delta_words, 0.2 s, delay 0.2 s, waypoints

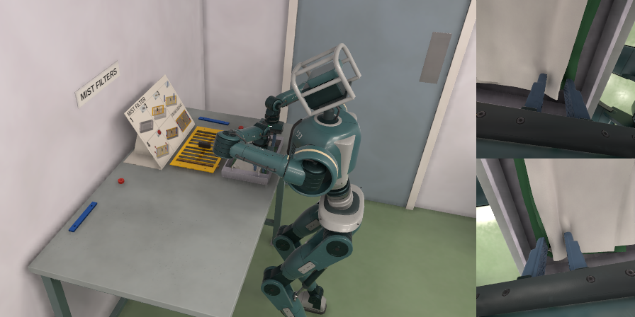R 172 1137 1758, -4 99 -12, -96 -1 28, 28. L 118 1142 1569, 3 99 11, 96 0 -28, 28. Base. Camera 1171, 1 57 82, 100 -2 0

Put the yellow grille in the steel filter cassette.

R right 17 up 23 near 5 tipaway 0 open 8 L right 17 up 23 near 5 tipaway 0 open 8 B500500500
